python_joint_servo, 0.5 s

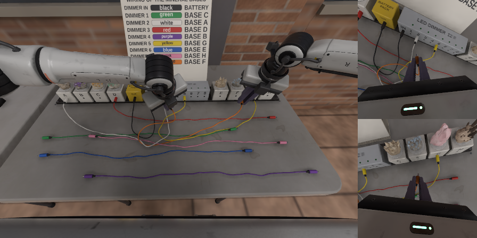R joints 100 51 -108 97 -97 65 66, 557 -264 97, 30 4 -95, -27 -95 -12, 11. L joints 92 21 -101 103 -117 77 119, 526 40 98, 45 -1 -89, 47 -85 25, 11. Torso joints 289. Base. Head 0 53. Camera 144 0 510, 61 0 -79, 0 -100 0
right.servo_j([1.740, 0.886, -1.892, 1.701, -1.692, 1.135, 1.148])
right.gripper.move(0.011)
left.servo_j([1.610, 0.362, -1.755, 1.790, -2.045, 1.337, 2.079])
left.gripper.move(0.011)
torso.move(0.289)
base.move(0.000, 0.000, 0.000)
head.move(0.001, 0.919)

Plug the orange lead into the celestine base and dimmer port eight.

right.servo_j([1.700, 0.933, -1.887, 1.630, -1.617, 1.041, 0.824])
right.gripper.move(0.000)
left.servo_j([1.573, 0.095, -1.728, 1.481, -2.039, 1.159, 1.800])
left.gripper.move(0.000)
torso.move(0.285)
head.move(0.004, 0.919)
